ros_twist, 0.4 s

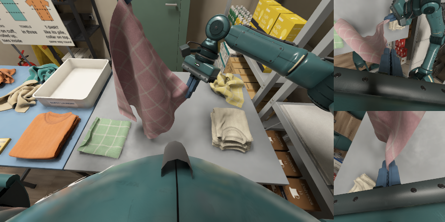R 457 -51 1014, -31 32 -89, 75 66 -2, 2. L 429 101 1287, -4 -52 -85, -25 -82 51, 2. Base. Head 3 51. Camera 105 4 1350, 63 3 -78, 5 -100 0

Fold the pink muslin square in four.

right_twist: {linear: {x: 0.038, y: -0.047, z: 0.092}, angular: {x: -0.23, y: -0.22, z: -0.28}}
right_gripper: {position: 0.000}
left_twist: {linear: {x: 0.045, y: 0.060, z: 0.014}, angular: {x: 0.06, y: 0.07, z: 0.71}}
left_gripper: {position: 0.000}
cmd_vel: {linear: {x: 0.000, y: 0.000}, angular: {z: 0.000}}
head: {pan: 0.00, tilt: 0.00}
